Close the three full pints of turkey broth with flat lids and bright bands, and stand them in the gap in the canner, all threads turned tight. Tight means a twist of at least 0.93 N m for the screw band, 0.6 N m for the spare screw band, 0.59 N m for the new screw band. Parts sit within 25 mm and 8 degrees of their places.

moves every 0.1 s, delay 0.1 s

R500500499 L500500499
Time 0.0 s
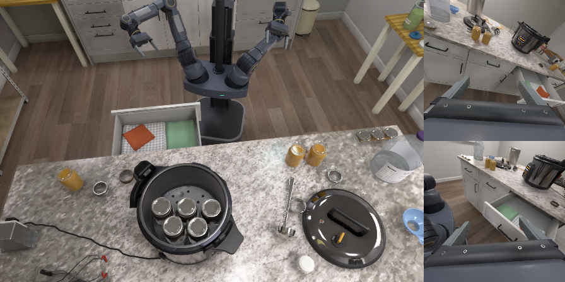C556 R411745575563546437443473423110e429721666 L589731571487544411406465496110e614768664

R500498499 L500499499
R500494499e500495500 L500495499e500495500
R500489500e500489500 L500489500e500489500
R500484500e500482500 L500483500e500483500
R500480500e500479500 L500479499e500479500
R500474499e500477500 L500474499e500475499
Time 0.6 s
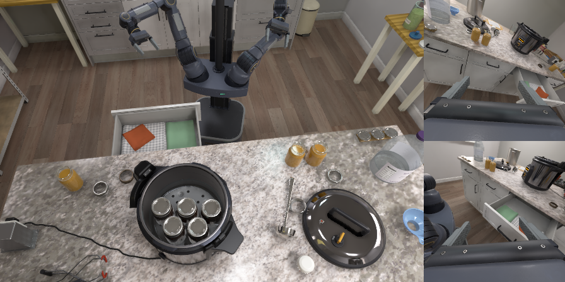C556 R411741575563546437443473423110e429717666 L589726571487544411406465496110e614764664

R500472499e500477499 L500472499e500473499
R500474499e500477499 L500474499e500475499
R500477499e500478500 L500478499e500477500
R500479499e500478500 L500479499e500479500
R500478499e500478500 L500478499e500478500
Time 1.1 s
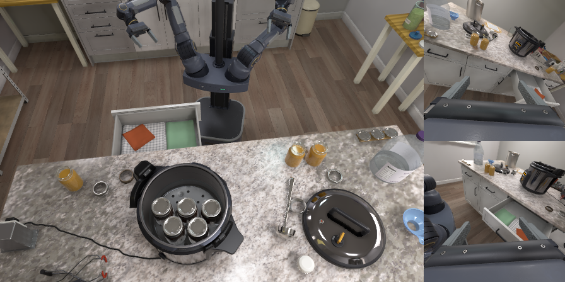C556 R411728575563546437443473423110e429705666 L589713571487545411406465496110e614751663

R500477499e500478500 L500477499e500477500
R500479500e500478500 L500479499e500479500
R500479500e500478500 L500479500e500479500
R500480499e500478500 L500480500e500480500
R500478499e500478500 L500478499e500478500
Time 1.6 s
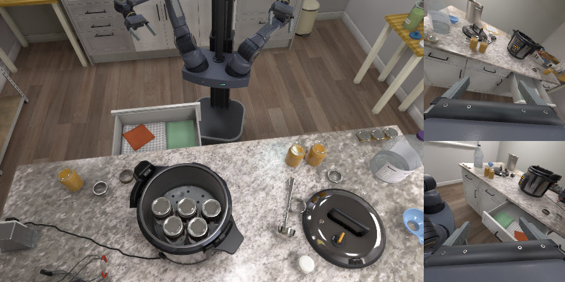C556 R411717575563546437443473423110e429694666 L589702571487545411406465496110e614740663

R500478499e500479500 L500478499e500478500
R500478499e500479500 L500478499e500478500
R500480499e500479500 L500480499e500479500
R500479499e500479500 L500479499e500479500
R500479499e500479500 L500479499e500479500
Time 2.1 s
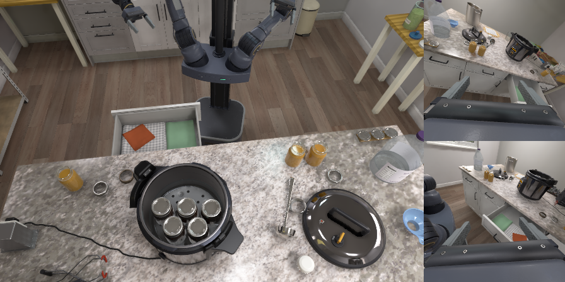C556 R411706575563546437443473423110e429683666 L589691571487545411406465496110e614729663

R500479500e500479500 L500479499e500479500
R500479500e500478500 L500479499e500479500
R500481499e500479501 L500481499e500481501
R500484499e499479501 L500484500e500483502
R500489499e499485501 L500489500
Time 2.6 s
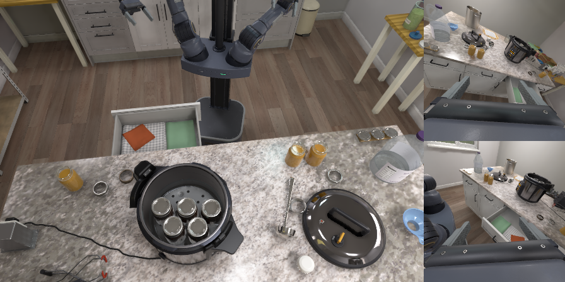C556 R411695575563546437443473423110e429672666 L589680571487544411406465496110e614718663

Re500493500
hold
hold
hold
hold
B503503503
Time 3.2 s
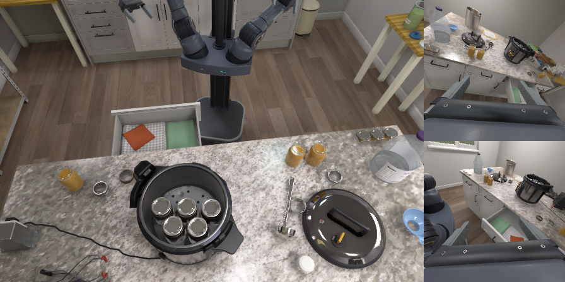C556 R411692575563546437443473423110e429668666 L589678571487544411406465496110e614715664

B508507508
B514514515
B519520522
B525526528
B531531534
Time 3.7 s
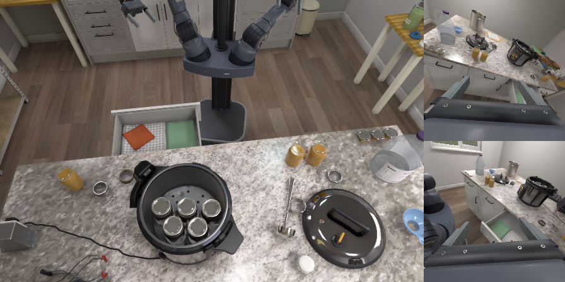C556 R419692563566545440447473420110e432668657 L596677568491544411407465492110e617715662

B535536538
B539541544
B543545548
B546549553
B548551554
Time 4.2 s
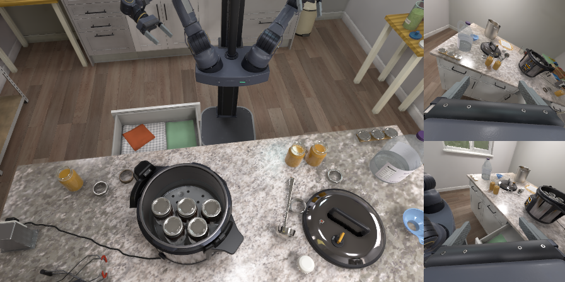C556 R447692528574545451459473413110e445668625 L622677560505544411409465478110e627715656

B550553557
B551555558
B551555559
L502500499 B551554558
B551554558
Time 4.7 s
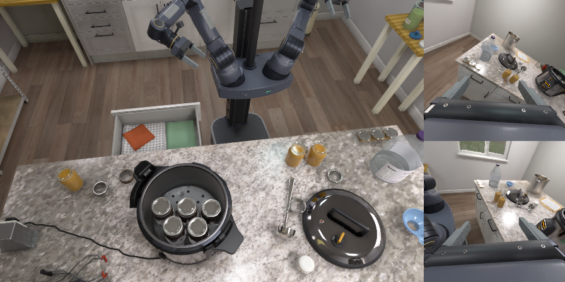C556 R493692488583545467478473406110e471668583 L658677555523544413415465460110e643715651

B547550553
B545548551
B542545548
B538540543
B535536539
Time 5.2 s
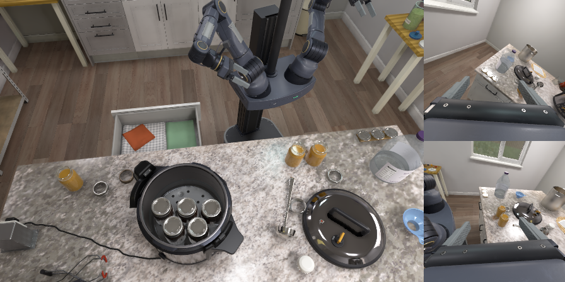C556 R542692460587546483496473404110e502668549 L691677557539545419424465445110e659715648

B531531534
B525525528
B519520521
B513514514
B507507508
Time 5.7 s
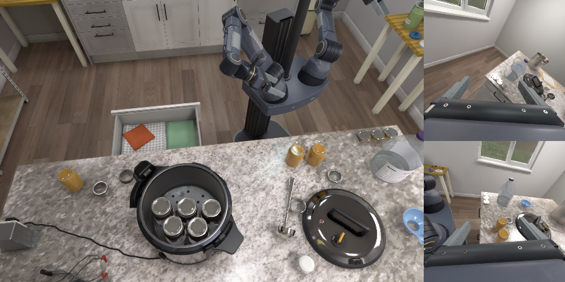C556 R571692449589546493506473404110e524668532 L710678561547545424431465437110e668715648

hold
hold
hold
hold
hold
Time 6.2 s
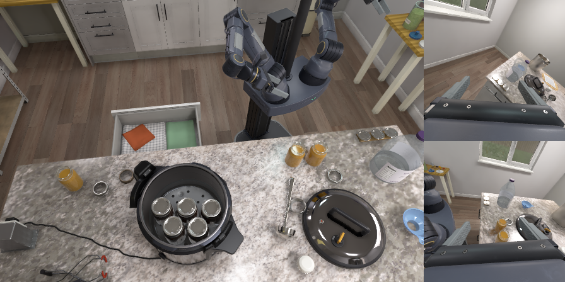C556 R573692449589545493507473404110e527668530 L710677562548544424431465436110e669715649

R505502497495497502482 L501504495497498506476
R509506493488493505500 L501509489493496513500
R517511488477487509500 L502517480488492524500
R524515483469481512500 L502523473485490533500
R529518480463475514500 L503528468483487540500
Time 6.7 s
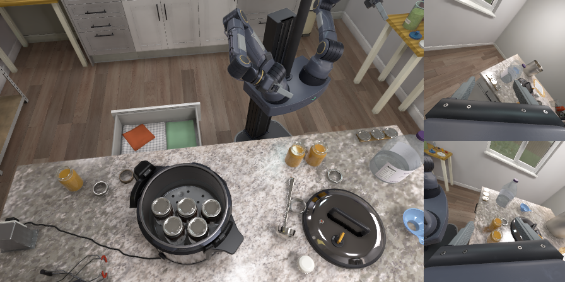C556 R578695446585552494522453415092e526668528 L711682556543546422448442437086e667715649

R531519479461472515500 L503530466483485544500e478482495
R531519479461469516500 L503531465484484546500e479475492
R530519478462467516500 L502531465485483547500
R531518478464466516500e514490468 L503531465487483547500
R530518478466465515500e521489469 L503531465490483547500
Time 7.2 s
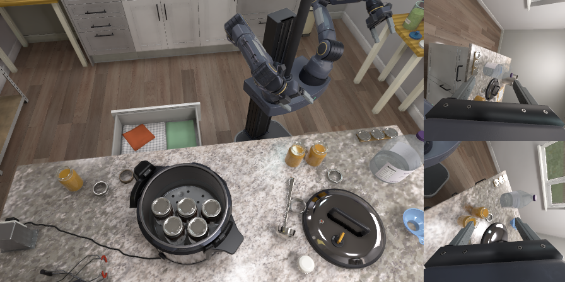C556 R593705435572569495568428485092e527666514 L712698538526550417525414456086e657704645

R530518479468463515500 L503531466492483547500
R531519479469460515500 L503532465494481548500
R530518480471460514500 L503531466496481547500
R529517480473460514500 L503530467497482546500
R528517480475459514500 L502530468499481545500
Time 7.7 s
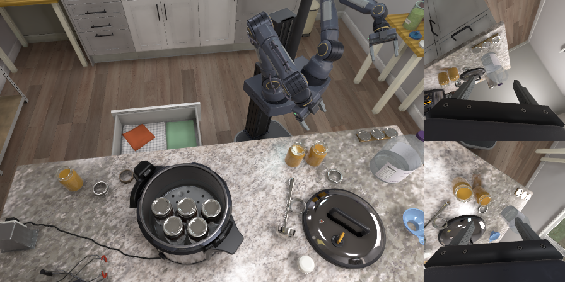C556 R609715424555584497564461566092e549656500 L714714520509554416592463485086e661683634

R529518479477456515500 L503531467501480546500
R529519479479454514500 L502531467503480546500
R529518479481453513500 L501530467505479546500
R529518479483452513500 L501531466507478547500
R528517479485452514500 L502531466509478546500
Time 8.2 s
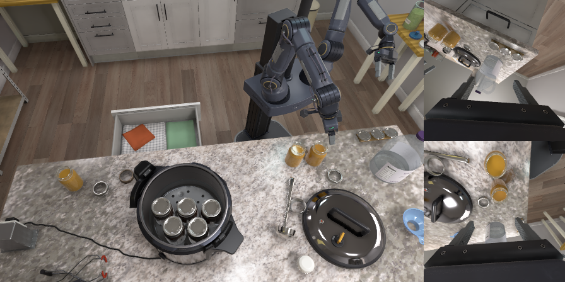C556 R624724413534594498496503600092e583653490 L716731503492558419587544522086e679664612

R528518480487452513500e538516475 L502531467511478544500
R529520480489450513500e538520474 L502531466512477544500
R528526480492450513500e536524472 L502531466514476543500
R528532480494451512500e534529470 L502532466516475542500e516503417
R524543483496456511500e532531472 L502532466518475542500
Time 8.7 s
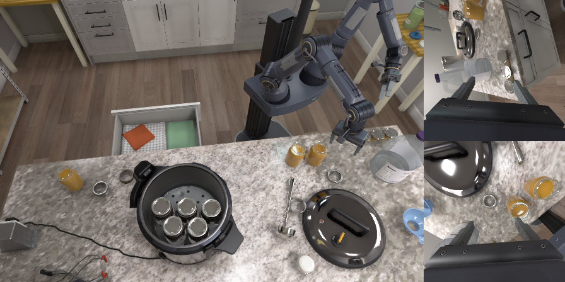C556 R640736403511599500419509558092e602663476 L717747485476562425516579560086e691654570

R519552486498464508500e528532475 L502531468518475540500
R512558492499477505500 L502530468520475539500
R506561496500488503500 L501531467522474538500
R501557500500496501500 L502530469522475535500
R499551501 L502527472521476531500
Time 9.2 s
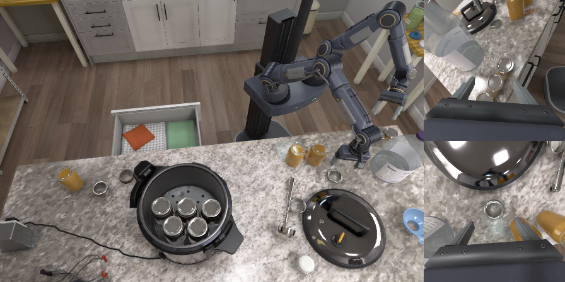C556 R647765397499600501401499515092e615677464 L719764467462565434440537571086e698663534

R499537501499500499500 L501521479517481524500
R499522501 L500513486512488515500
R499509501 L500506494506494507500
hold
L500499501500499501500
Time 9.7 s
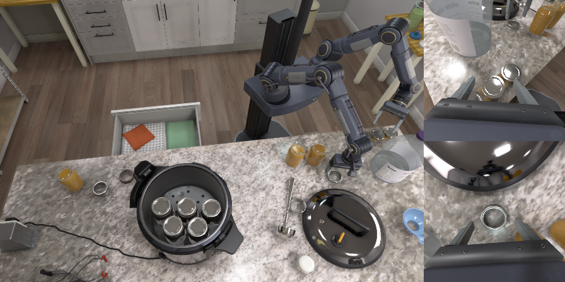C556 R647779397500600500401500515092e618683460 L720772459457567440419500558086e701673520

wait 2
R499499501
hold
L499498501
L498498501
hold
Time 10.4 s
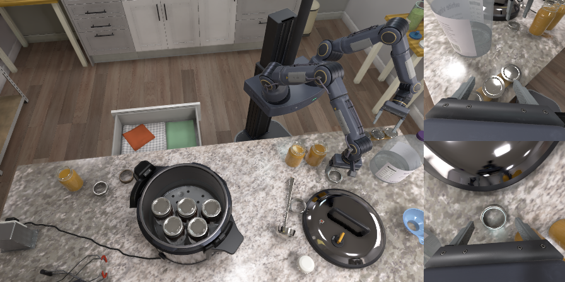C556 R647779397500600500401500515092e618683460 L720772459457567439418499558086e701673520

L499499501
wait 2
R500505501500500500497e506506499 L498505499500500499497
R500512501 L497512498500500499496
R500517500 L495520496e503514485
R500518500 L495524495499501500500
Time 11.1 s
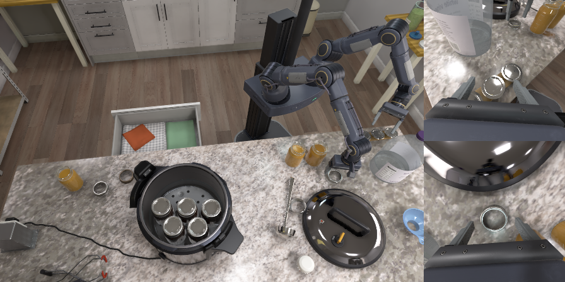C556 R647782397500600500401500515091e619685460 L719775458457567439418500558084e701674519

R500515501500500500497 L496521496
R499513502 L498515499
R499507501 L499507500
hold
L499499500500500499497
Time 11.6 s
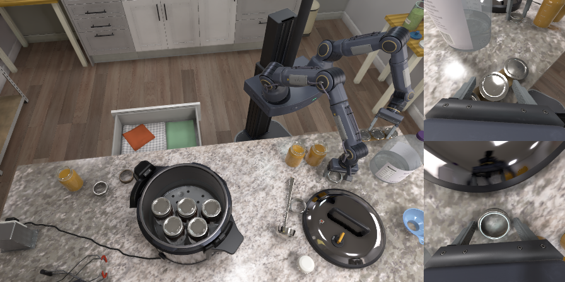C556 R648789397500600500401500515086e620688458 L718784457456566439419500558082e704680514

R499499501500500500497 L499499501500500500496
R499499501500500500496 L499499501500500500500
R499499501500500500497
L499499501500500500497
R499499501500500500497
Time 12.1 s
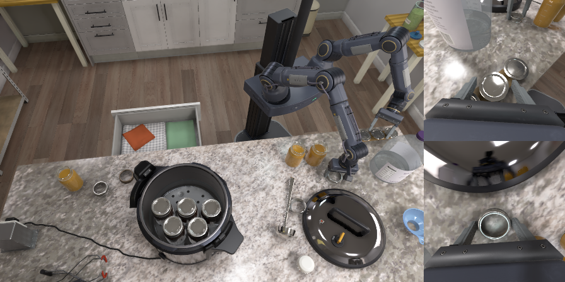C556 R648789397500600500401499515080e620688458 L718784457457567439419500558075e703680514

L499500501500500500497
R500499501500500500497
L499499500500500500497
R499499501500500500497
L500499501500500500497
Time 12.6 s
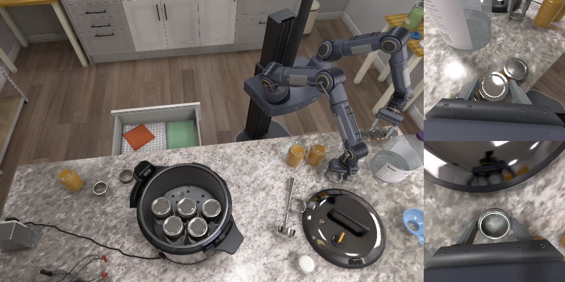C556 R648789397499600501401499515071e621688458 L718784457456567439419500558069e703680514

R499499500500500500497
L499499501500500500497
hold
L499499501
hold
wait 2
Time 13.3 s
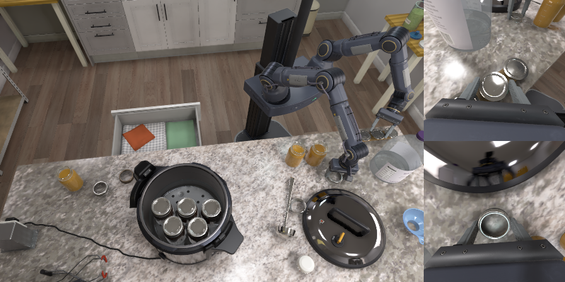C556 R648789397499600501401499515070e621688458 L718784457456567439419500558065e704680514

hold
R498499502
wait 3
R500493501 L499493500
R499486501 L498485500
R498477500 L492477499500501499500
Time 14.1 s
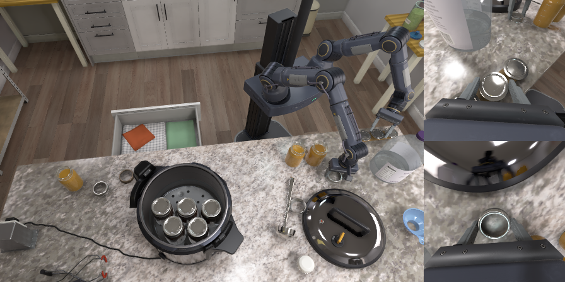C556 R647788397499600501401499515070e620688458 L718783457456567439419500558065e703680514

R497470498500499500500 L484473496500502499500
R494460494500496499500 L468474490500505500500e477484504
R489454491500494500500 L453479485500507500500e473487500
R485449487500493500500 L443482481500509500500e471488499
R485447487500492500500 L441482481500509500500e472489499
